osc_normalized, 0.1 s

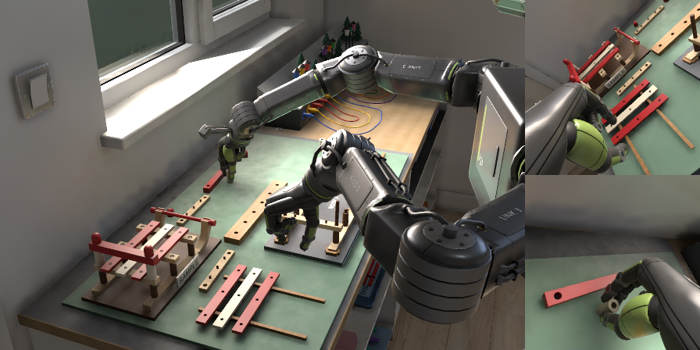R 657 -405 40, 0 0 -100, 50 -87 0, 9, tips 15 35 124, 24 59 126, 6 60 125, -10 40 64, -22 39 58. L 441 120 185, 0 0 -100, -91 42 0, 17, tips 15 -25 124, 15 -69 125, 6 -44 74, -10 -40 66, -21 -39 59. Base. Camera 367 988 763, 13 -88 -46, -99 -13 -2

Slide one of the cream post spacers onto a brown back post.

[-0.038, 0.055, 0.047, 0.000, 0.000, 0.000, 1.00, 0.000, 0.000, 0.000, 0.000, 0.000, 0.000, 0.000, 0.000, 0.000, 0.000, 0.000, -0.011, 0.003, 0.003, -0.007, 0.000, 0.000, 0.000, 0.000, 0.000, 0.000, 0.64, 0.000, 0.000, 0.000, 0.000, 0.000, 0.000, 0.000, 0.000, 0.000, 0.000, 0.000, 0.000, 0.000, 0.000, 0.000, 0.000, 0.000, 0.000]
